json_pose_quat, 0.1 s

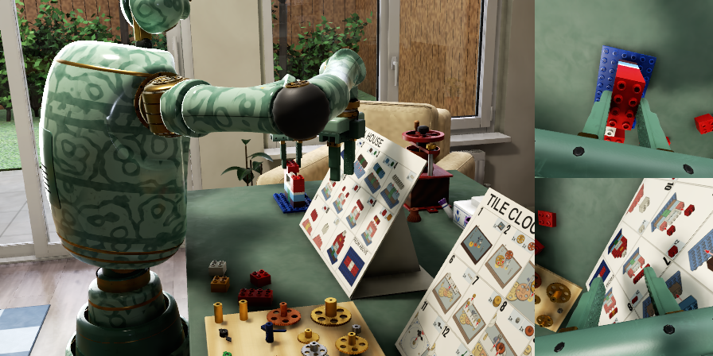R 421 -319 210, -2 0 -100, 86 50 -1, 48. L 524 135 112, -1 1 -100, 97 -26 -1, 30. Base. Camera -221 -1398 560, 38 88 -27, 91 -41 -4
{"right": {"position": [0.421, -0.319, 0.210], "rotation": [0.006, -0.498, -0.867, 0.004], "gripper": 0.048}, "left": {"position": [0.524, 0.135, 0.112], "rotation": [0.007, -0.794, -0.608, -0.001], "gripper": 0.030}, "base": [0.000, 0.000, 0.000]}

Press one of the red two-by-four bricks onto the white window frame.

{"left": {"position": [0.525, 0.135, 0.109], "rotation": [0.003, -0.794, -0.608, -0.001], "gripper": 0.048}}
